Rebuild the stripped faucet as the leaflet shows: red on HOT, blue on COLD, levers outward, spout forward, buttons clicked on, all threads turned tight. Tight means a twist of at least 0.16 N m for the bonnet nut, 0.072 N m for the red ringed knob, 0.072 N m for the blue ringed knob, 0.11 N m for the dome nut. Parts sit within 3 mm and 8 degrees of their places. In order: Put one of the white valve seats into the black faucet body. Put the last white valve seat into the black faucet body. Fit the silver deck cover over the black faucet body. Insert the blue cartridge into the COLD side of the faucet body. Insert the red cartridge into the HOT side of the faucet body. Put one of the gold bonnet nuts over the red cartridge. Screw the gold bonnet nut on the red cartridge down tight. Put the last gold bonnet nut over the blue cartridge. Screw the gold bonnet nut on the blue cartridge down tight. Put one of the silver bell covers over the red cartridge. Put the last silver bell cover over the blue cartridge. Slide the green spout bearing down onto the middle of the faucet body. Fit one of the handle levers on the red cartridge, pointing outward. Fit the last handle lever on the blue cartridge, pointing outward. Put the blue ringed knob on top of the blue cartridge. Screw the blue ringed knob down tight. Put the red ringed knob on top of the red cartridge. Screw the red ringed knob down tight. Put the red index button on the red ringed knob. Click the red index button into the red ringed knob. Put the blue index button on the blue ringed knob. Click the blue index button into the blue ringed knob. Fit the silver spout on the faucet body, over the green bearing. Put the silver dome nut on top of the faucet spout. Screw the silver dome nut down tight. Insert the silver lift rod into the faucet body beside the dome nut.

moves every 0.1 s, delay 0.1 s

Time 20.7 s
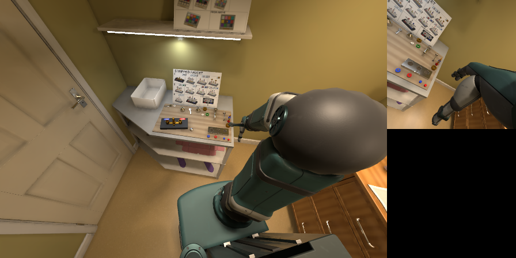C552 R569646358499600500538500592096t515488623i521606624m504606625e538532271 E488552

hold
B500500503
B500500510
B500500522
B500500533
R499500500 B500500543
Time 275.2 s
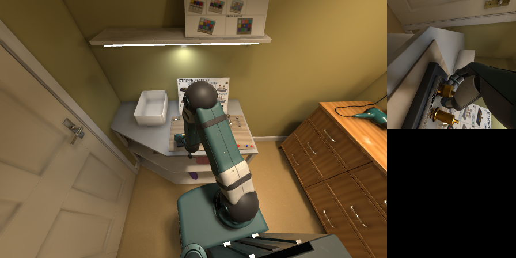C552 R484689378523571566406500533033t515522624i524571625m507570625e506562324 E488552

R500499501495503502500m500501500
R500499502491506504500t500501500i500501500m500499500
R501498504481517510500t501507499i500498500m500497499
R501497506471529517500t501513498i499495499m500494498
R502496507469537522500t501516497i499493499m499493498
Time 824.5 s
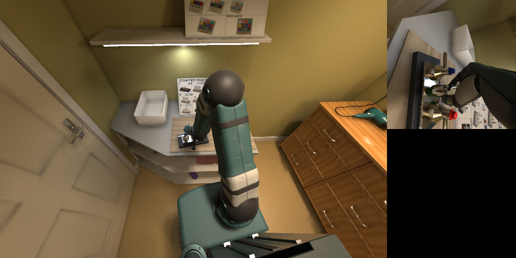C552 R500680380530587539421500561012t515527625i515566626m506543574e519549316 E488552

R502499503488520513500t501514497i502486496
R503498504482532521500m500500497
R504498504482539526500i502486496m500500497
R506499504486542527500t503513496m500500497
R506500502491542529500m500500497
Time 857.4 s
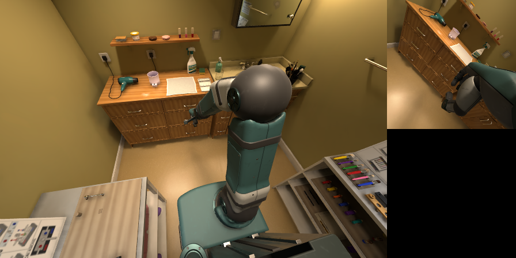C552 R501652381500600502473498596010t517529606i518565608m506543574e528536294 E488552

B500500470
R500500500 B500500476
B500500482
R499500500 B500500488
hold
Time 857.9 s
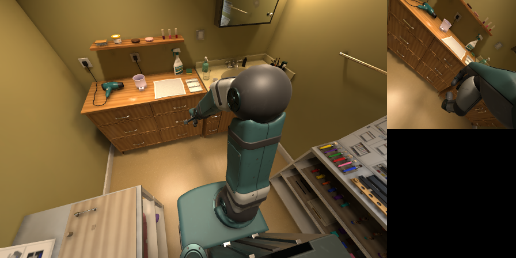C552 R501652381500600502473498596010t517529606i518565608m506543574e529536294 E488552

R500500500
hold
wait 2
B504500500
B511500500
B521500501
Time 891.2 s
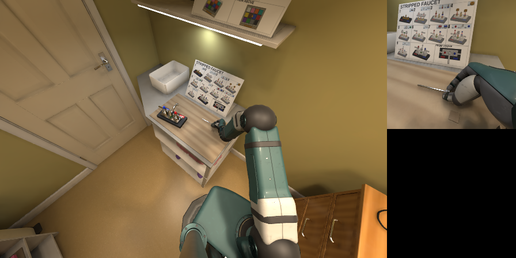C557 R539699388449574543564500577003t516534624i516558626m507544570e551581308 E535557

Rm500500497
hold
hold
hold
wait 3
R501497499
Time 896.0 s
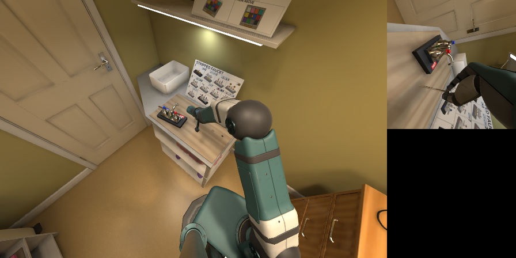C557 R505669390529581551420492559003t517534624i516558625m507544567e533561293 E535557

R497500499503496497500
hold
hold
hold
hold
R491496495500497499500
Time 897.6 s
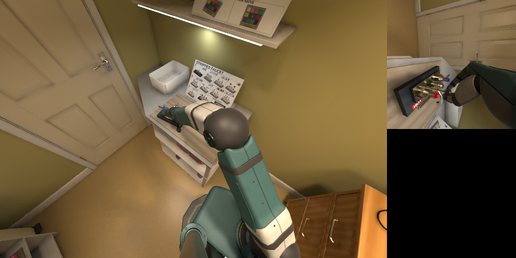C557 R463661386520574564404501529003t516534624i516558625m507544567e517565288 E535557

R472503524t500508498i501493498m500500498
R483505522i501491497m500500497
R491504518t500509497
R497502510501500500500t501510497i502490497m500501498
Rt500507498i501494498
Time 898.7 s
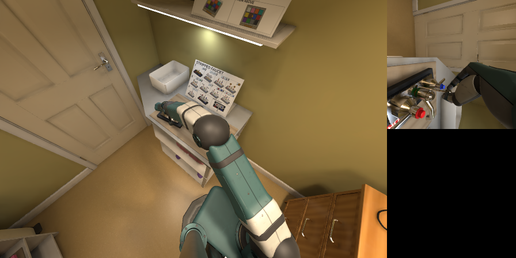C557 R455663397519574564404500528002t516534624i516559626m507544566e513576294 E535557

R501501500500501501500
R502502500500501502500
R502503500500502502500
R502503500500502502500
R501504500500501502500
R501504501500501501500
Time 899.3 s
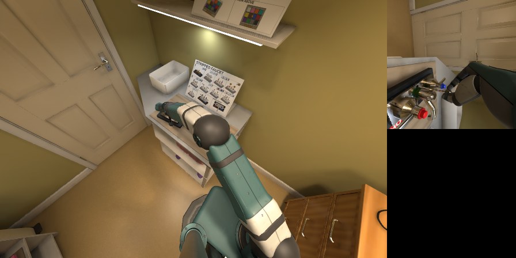C557 R455664397518575564405498530002t516534624i516559626m507544566e513576294 E535557

R501503501
R500503501
hold
R500502500
hold
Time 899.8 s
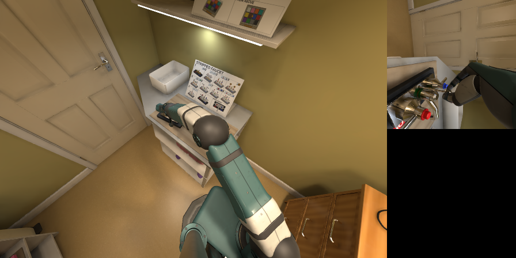C557 R455666397518575564405497531002t516534624i516559626m507544566e513577295 E535557

hold
hold
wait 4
R500500500500500501500
hold
R500502500
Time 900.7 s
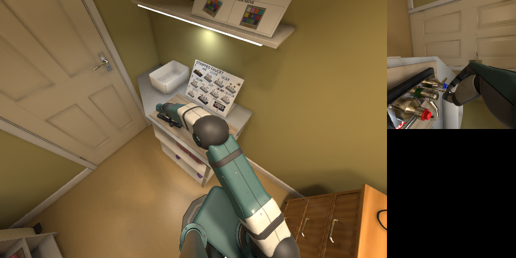C557 R455667397518575564405496531002t516534624i516559626m507544566e513578295 E535557

R500502500
R500503500
R500503500
hold
hold
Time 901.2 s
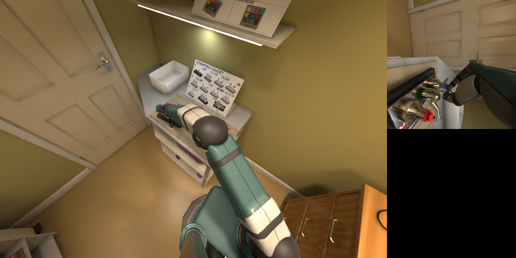C557 R455668397518575564405496531002t516534624i516559626m507544566e513578295 E535557

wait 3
R500502500t501504499m500500501
R500504500
R500505500
R500504500
hold
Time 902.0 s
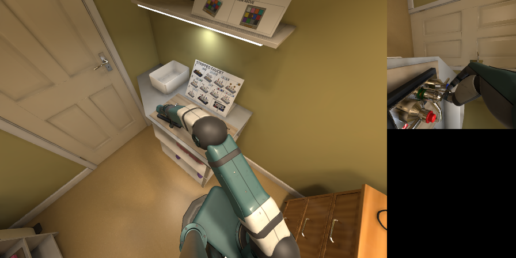C557 R455670397518575564405496531002t516534624i516558626m507544567e512580295 E535557

R501501500
R501501499
hold
R500500500
hold
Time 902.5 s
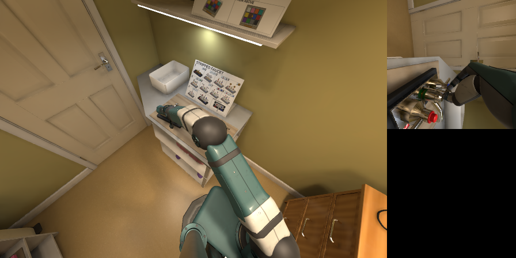C557 R455670397518575564405496531002t516534624i516558625m507544567e512580296 E535557

R500500500
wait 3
Rt500502499i500497499
Rt501500500i500499500
Rt500498500i500502500
Rt500496500i499505500
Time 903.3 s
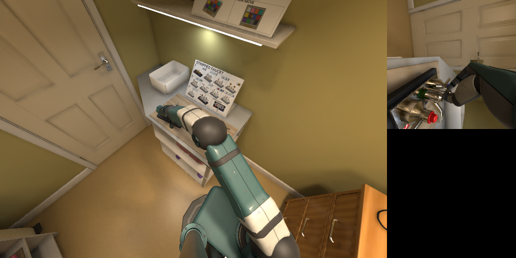C557 R455670397518575564405496531004t517533624i516559626m507544567e512580296 E535557

Rt499489500i499512500m500500502
Rt499479500i499522500
Rt499474500i500527500m500500502
Rm499500505
hold
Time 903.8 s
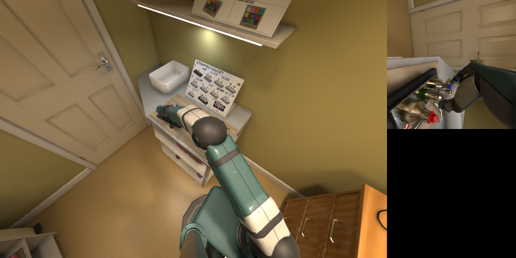C557 R455671397518575564405496531040t515510625i515585626m507544569e512580296 E535557

Rm500500504
Rm500500502
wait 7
R500495500
R500486500
R501478499499501501500
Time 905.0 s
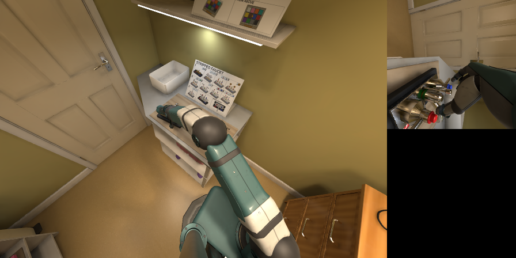C557 R455670397518575564405496531049t515503624i515591626m506543574e512579295 E535557

R502474497498502502500
R504477495495504503500
R506484492492507505500
R508489490490509506500
R508491489490509507500
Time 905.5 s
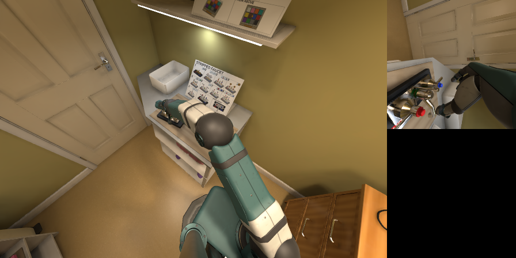C557 R457659395518580557407494537050t515503624i515591626m506543574e515572292 E535557

R508492489490510506500
R508492489490510506500
R508492489490510506500
R508492489490510506500
R507491490490510506500
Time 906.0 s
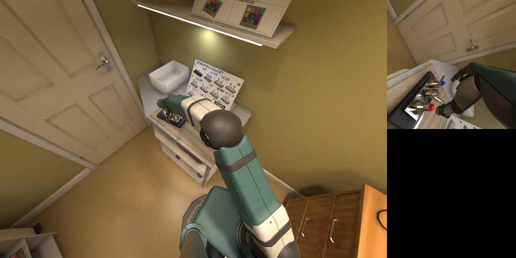C557 R460655388516591539416492554050t515503624i515591626m506543574e518565289 E535557

R508492490490510505500
R507493492492509504500
R505495493494507504500
R503497496496504502500
hold
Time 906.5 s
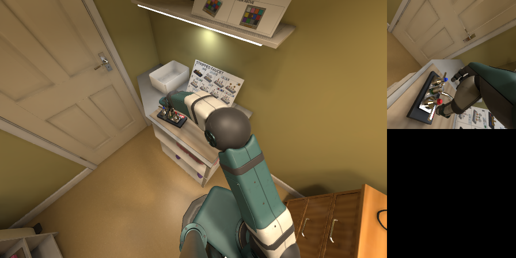C557 R464652383512597522427494568050t515503624i515591626m506543574e520561287 E535557

hold
R501500500500500500500
hold
hold
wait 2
R504499493499502501500t500488500i500512499
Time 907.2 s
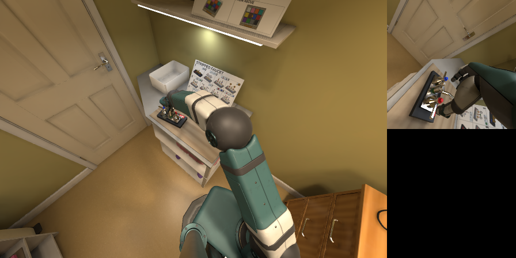C557 R464652383512597520428494569050t515503624i515591626m506543574e520561286 E535557

R509497485497505503500t500485499i500515498
R515493476495507504500
R519492470494509505500
R521492466493510505500
R522492465493511505500
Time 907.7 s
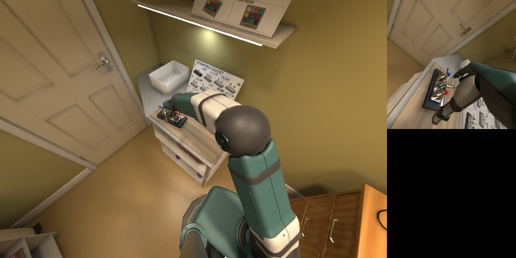C557 R471649371507599512437495578071t515488623i515605624m506543574e524553281 E535557

R522491467493511505500
R520492470494510504500
R515494477495507503500
R510497484496505502500
R505499492
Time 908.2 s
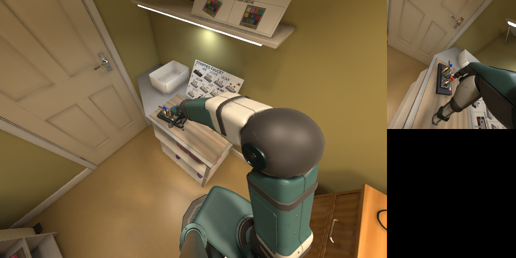C557 R480646356500600502451499587072t515488623i515605624m506543574e531543269 E535557

hold
hold
hold
hold
hold
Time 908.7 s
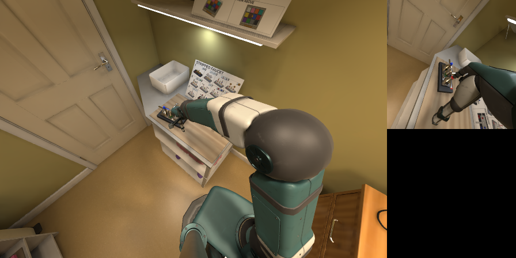C557 R480645354500600500452500588072t515488623i515605624m506543574e532542268 E535557

hold
hold
hold
hold
hold
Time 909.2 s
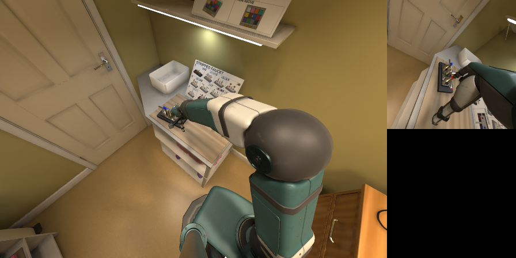C557 R480645354500600500452500588072t515488623i515605624m506543574e532542268 E535557

hold
hold
hold
hold
hold
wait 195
done
